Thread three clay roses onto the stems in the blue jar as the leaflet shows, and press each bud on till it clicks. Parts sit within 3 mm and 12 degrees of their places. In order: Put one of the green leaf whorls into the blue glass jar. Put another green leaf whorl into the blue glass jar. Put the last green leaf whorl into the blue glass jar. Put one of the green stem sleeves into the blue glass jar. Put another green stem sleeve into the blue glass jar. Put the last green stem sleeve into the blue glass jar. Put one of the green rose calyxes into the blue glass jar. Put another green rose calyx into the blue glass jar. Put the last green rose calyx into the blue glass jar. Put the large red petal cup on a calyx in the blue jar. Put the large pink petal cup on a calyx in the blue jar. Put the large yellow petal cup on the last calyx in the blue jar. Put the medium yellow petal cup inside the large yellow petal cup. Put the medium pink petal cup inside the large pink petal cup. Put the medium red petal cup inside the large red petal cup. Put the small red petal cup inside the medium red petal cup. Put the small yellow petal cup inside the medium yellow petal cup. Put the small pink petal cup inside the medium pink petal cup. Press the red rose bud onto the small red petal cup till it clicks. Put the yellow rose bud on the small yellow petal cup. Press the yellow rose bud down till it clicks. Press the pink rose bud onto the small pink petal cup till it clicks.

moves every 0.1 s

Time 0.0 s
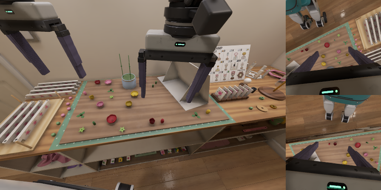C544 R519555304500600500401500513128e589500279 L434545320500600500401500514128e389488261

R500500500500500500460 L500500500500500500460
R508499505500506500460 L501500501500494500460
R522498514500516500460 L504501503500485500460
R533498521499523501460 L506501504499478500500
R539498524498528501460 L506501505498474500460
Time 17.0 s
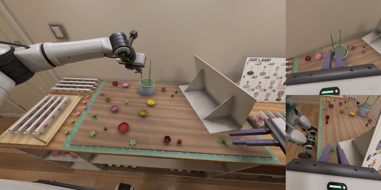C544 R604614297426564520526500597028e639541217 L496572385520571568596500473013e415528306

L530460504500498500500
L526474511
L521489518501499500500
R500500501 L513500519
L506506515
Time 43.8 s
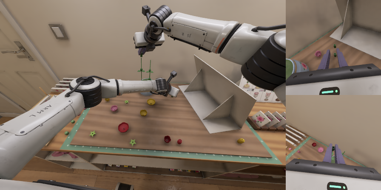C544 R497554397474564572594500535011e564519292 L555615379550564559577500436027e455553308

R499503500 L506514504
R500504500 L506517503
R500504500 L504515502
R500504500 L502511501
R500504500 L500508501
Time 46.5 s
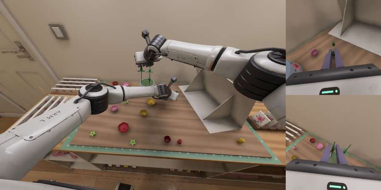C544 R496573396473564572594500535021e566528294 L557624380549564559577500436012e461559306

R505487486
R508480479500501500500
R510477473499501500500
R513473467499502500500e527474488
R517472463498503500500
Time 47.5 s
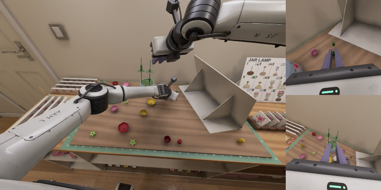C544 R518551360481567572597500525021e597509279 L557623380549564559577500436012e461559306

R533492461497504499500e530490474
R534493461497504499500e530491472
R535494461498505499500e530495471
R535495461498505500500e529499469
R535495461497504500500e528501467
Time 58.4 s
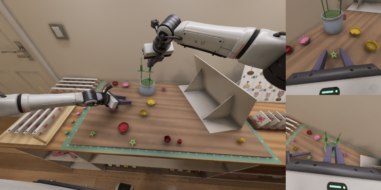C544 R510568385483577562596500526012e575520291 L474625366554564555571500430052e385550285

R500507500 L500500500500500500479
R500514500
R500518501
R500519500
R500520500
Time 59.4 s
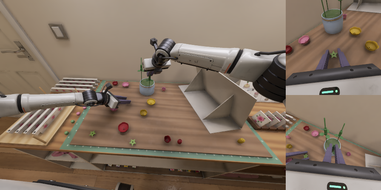C544 R510584385483577562596500526012e577528292 L474625366554564555571500430035e385550285

R500503500500500500509
hold
hold
hold
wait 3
R501493495 L500491500
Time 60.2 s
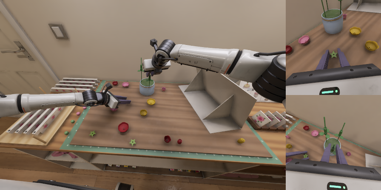C544 R510585386483577562596500526021e577528292 L474625366554564555571500430035e385550285

R503486487500500500531 L500480500
R503484477500497500500 L500469499500498500500
R500488467500493500500 L501462500500496500500
R495497459500490500500e529491489 L508455503500494500500e499485503
R491508452499487500500e528496488 L515452506499491500500e507485509
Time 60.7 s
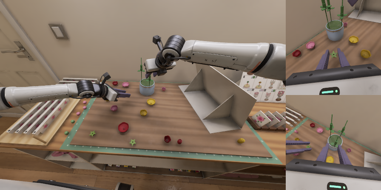C544 R511579371478576561594499535048e588523288 L476607366551564558575500434035e383544284

R488515450499484500500e526502489 L522454508500489500500e514488517
R488518451499482500500 L526456509500489500500
R488519452499482500500 L529457510500489500500
R487519452499482500500 L531460510500488500500
R487519453499481500500 L532461511500487500500e540481527
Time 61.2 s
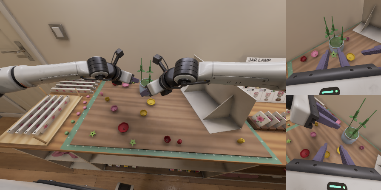C544 R504588343460577550577499563052e601527283 L490583371537565567588500452035e396537296

R488518454499481501500e516509491 L532461513500487500500
R489518454499481501500e513507492 L532463516501488501500
R488519454500481500500e510507494 L531465520501488500500
R487519453500482500500e507509496 L528468527501488500500
R488520452499483500500e503510498 L525473534500489500500
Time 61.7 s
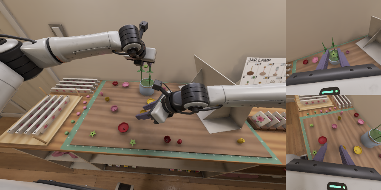C544 R498599317444576533550499587052e607532279 L507563382519565574597500474035e423526308

R487521452499484500500e502511500 L518483542500490500500
R487522455499485500500e499514502 L510492548501490500500
R487522464500488500500e494515505 L505500547502492500500
R487523475500491500500 L504506540502495500500
R489520487 L501511525
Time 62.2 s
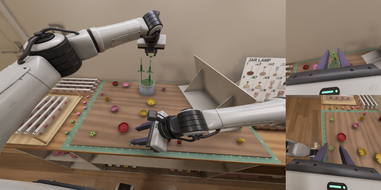C544 R491611296438576518527500596052e605540281 L513559406507565575600500491035e450525310

R493515497 L499513511502499500500
R496508501 L498511504
L500506501
R500500500
hold
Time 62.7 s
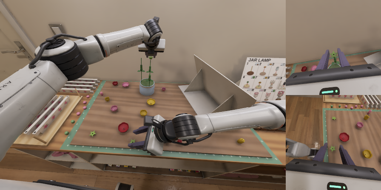C544 R489615295438576517526500597052e603543282 L513563409506564577600501492035e451527310

hold
hold
R499509500 L500503501
R497518500 L499504501
R497520500 L500505501
R499518501 L500504500
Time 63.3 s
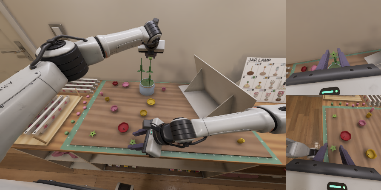C544 R488621295438576517526500597052e602549282 L513565409506564577600501492035e451528310

R500514500 L500504500
R500510500e497503501 L500504500
R500505500e497498502
Re499498501
hold
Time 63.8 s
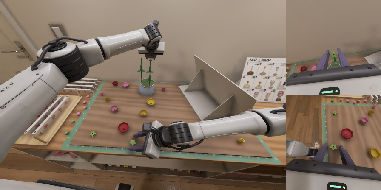C544 R488625295438576517526500597052e601551282 L513566409506564577600501492035e451529310

hold
hold
R500500500500499500479 L500505500
L500511500
L500515501
L499515500
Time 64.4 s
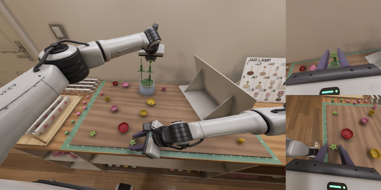C544 R488626295437576516525500597037e601550282 L513570409506564576600501492035e451531310

L499516500
L500515500
L500510501
R500500500500500500495 L500506501500500500510
L500503500
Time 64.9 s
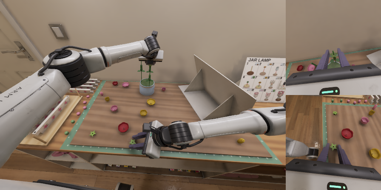C544 R488625295437576516525500597035e601550282 L513576409506564577600501492035e450534311

hold
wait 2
L500500500
hold
hold
L499494493
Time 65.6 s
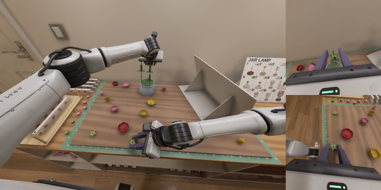C544 R488625295437576516525500597035e601550282 L513577409506564577600500492045e450534311

L499487485500501500507
L498480477499504500500
L497476470498507501500
L495473463499511501500
L494475457498515501500
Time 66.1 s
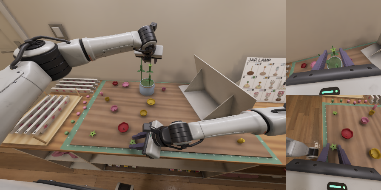C544 R488625295437576516525500597035e601550282 L512566394514565575598501481052e435528310

L490481455497517502500
R500499500 L488488454498518502500
R500492500 L486495454498519502500
R500483501 L485499456497519502500e457498484
R501474506500502499500 L484503458497519502500
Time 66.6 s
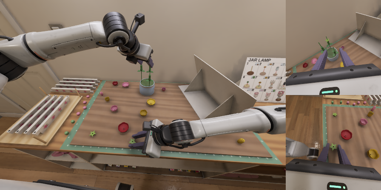C544 R488622295437576516525500597035e602547282 L505560369536568564586503449052e410525303

R503468512500504500500 L484505459497519502500
R506466523500506500500 L484506459497519502500
R509467535500507500500 L484506460497519502500
R510470540499508500500 L483507461497519502500
R511473542500510500500e501479498 L481507461497519502500
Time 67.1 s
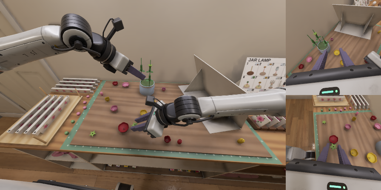C544 R491604310440577523536501593035e604535282 L496563347553572546563503422052e391530292

R511474544501511500500 L477506462498519502500
R512475544501511500500 L473506465498519502500
R512475544500511500500 L465508476497519502500
R512475544500511500500 L458511488497519502500
R511475544501512500500e492486503 L456521495497518501500
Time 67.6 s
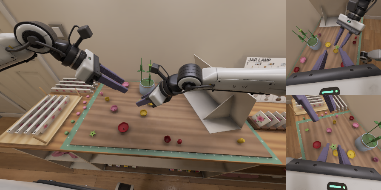C544 R498589334446577535555501584035e603527282 L478567331562575522531502405052e376535275

R512476544501512500500 L458530497498517501500
R512475544500511500500 L461536496498514502500
R512475544500511500500 L464538494499510502500
R512475544501511499500 L465539489499505501500
R512475544501510499500 L466538485
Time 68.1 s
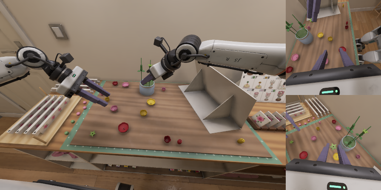C544 R504576359455577546572500570035e596522285 L457586327564576506509500400052e369540262

R512476543501510500500 L467537480
R512477543501509500500 L470536476
R511481539501507500500 L471535473
R509487532501505500500 L472533472
R506498520501503500500 L476529474
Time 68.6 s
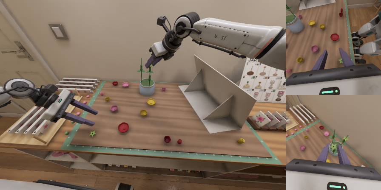C544 R510565381462577552581500559035e584520289 L440606313564576506509500400052e365537244

R503507509 L481524478
R501509504 L486517484e498499487
R500506501 L490512490
L494506495
R500500500
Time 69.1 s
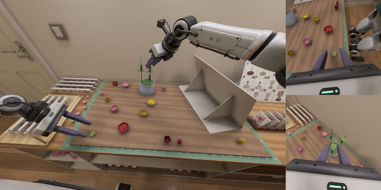C544 R510567383463576553582500558035e583522290 L433615305564576506509500400052e364535237

hold
hold
R500501500 L506509500500502500500
R501503499 L511518500500503500500
R501504500 L510520500500503500500
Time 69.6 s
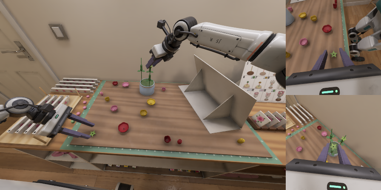C544 R511568383463576553582500558035e583522290 L436620305564576504506499400052e364537240

R501504500 L506519500500503500500
R500504500 L503515500
R500504500 L501510500
hold
hold
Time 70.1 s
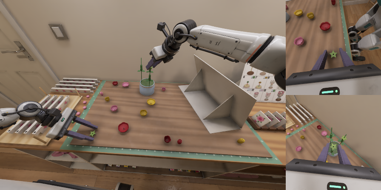C544 R511570383463576553581500558035e583523290 L437626305564576502504499400052e365539244

hold
R500506500 L500500500500500500478
R500512500e501501500
R500514500
R500514500
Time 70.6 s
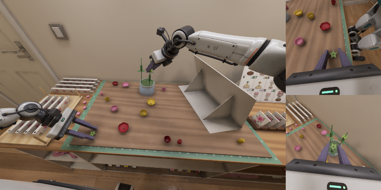C544 R511574383463576553581500558035e584524290 L437626305564576502504499400042e365539244

R500516500
R500514500
R500510500
R500506500500500500510
hold
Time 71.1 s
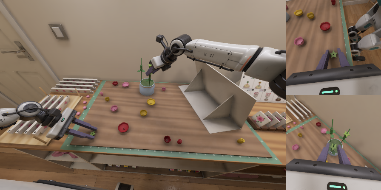C544 R511581383463576553581500558036e584527290 L437626305564576502504499400035e365539244

hold
R500500500
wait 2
R503493495 L500491500
R506487489 L500481501
R505485478500498500500 L504472505501497500500
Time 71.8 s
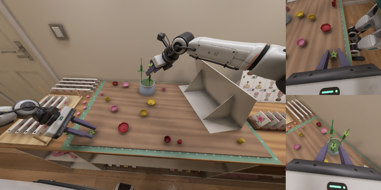C544 R512578381463576553582500558045e587525289 L437622306564576502504499400035e364538243

R499490468500496500527 L508467511500494500500
R489502461500494500500 L515465522500491500500
R481514458499492500500 L521467531500488500500
R477521457499491500500 L525470536500485500500
R476523457499490500500 L526472537500483499500
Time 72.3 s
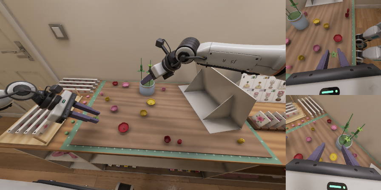C544 R505581360457576548574499567072e596523284 L446604319562577515524499403035e365538246

R475524458499489500500e504506499 L526473538501482499500
R474524459499489500500e500505501 L526474538501482500500
R475524458499489500500e499507502 L525475538500482500500
R475524458500489500500e497510503 L524476537500481499500e514499534
R475524459500489500500e493510505 L524476536500481499500
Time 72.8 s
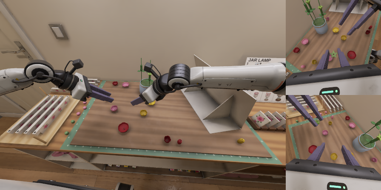C544 R492594336448577538558499581072e596527285 L460589340554577535555499417035e370540264

R475524459499490500500 L523476535501481500500
R475525460499491500500 L523477534500481500500
R475527462500491500500 L523477535500481500500
R478526471500493500500 L523477535501481500500
R482524481500495501500 L523476535501481500500
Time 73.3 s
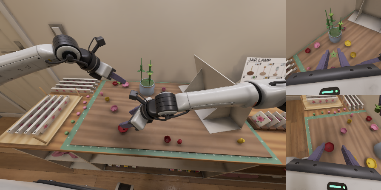C544 R478608315443577528544500590072e589537289 L473576360538577552581500441035e385537286

R487521492e490515504 L524475536500482500500
R492516500 L525475537500482500500
R496508501 L525475537501482500500e548480528
L524475537501483500500
R501500500 L525475537501485500500
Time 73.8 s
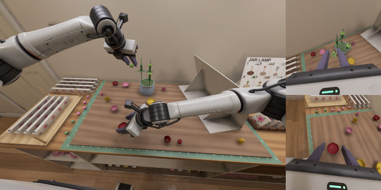C544 R474615313441576527542500591072e586542290 L487562381518577561596500472035e411527304

L525477537501486500500
L522481534501488500500
L519486529501491500500
L512498519
L505508509501499500500
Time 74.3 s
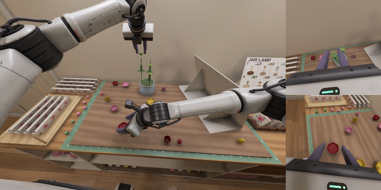C544 R474615313441576527542500591072e586542290 L498553397505577564600500491035e437521309

L500509503
L500505501
L500503500
hold
hold
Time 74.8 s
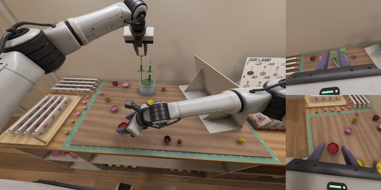C544 R474615313441576527542500591072e586542290 L498556398506576564600500491035e437522309

hold
R496507502 L499500501
R493515504 L499501501
R494518503 L500502501
R497516502 L500503500
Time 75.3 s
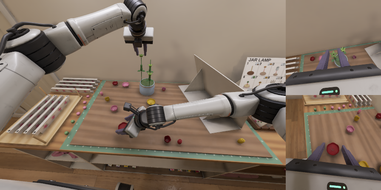C544 R472621315441576527542500591072e583546291 L498556398506577564600500491035e437522309

R499512501 L500504500
R500508500 L500504500
R500504500 L500504500
L500503500
L500502500
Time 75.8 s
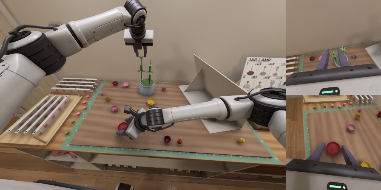C544 R472624315441576527542500591072e583549291 L498559398506577564600500491035e437523310

hold
hold
hold
R500500500500500500470 L500505500
L500511500
L500515500
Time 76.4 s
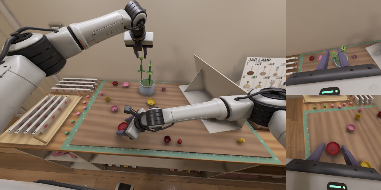C544 R472624315441576527542500591072e583549291 L498561398506576564600500491035e436525310

L500515500
L499515500
L500514500
L500510500
L500506500500500500510
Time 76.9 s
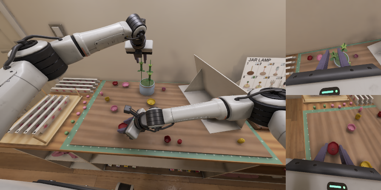C544 R472624315441576527542500591046e583549291 L498569398506576564600500491035e435528310

L500503500
hold
hold
hold
hold
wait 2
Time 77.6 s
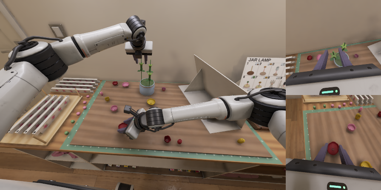C544 R472624315441576527542500591046e583549291 L498569398506577564600500491045e435529310

R500491500e498488502 L500493494
R500480500e500481502 L499485488500500500527
R500469500499502499500 L497477481
R501462503500504499500 L492475477501502499500
R506458511500506500500 L477486483502503499500
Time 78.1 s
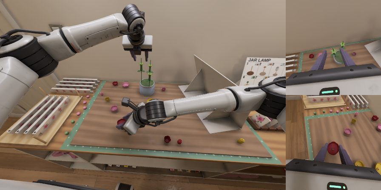C544 R472611315443577529545500589046e583540291 L496561390507576565599500490068e428525309

R511457522500509500500 L460501492502504500500
R516461531500510500500e507474496 L455515502502505500500
R519466536500511500500e508476495 L456523508503505499500
R521470539500512500500e507481495 L459528512503505499500
R523474541500512500500e505487496 L462532514503505499500
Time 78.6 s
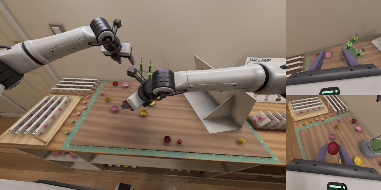C544 R481591332449577539562500579046e588527289 L474568391514572568598499481072e404532302

R523475543500512500500e503489497 L467536515503505499500
R524476543500513500500e500489498 L474540516503505500500
R524476542501513500500 L483544518504505500500
R524476542501513500500 L491547518504505499500
R524476543501512499500 L499548518503504499500
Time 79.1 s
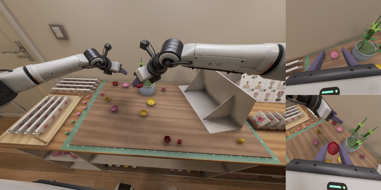C544 R494577356460577550579500562046e588522288 L461592400522567571596500471072e397544296

R523476542500511499500 L504546517503504499500
R523476542500511500500 L506541515502503499500e514517506
R523477541501510500500 L506534513502502500500e515512507
R521481538501508500500 L505525510
R518486532501506500500 L503517506
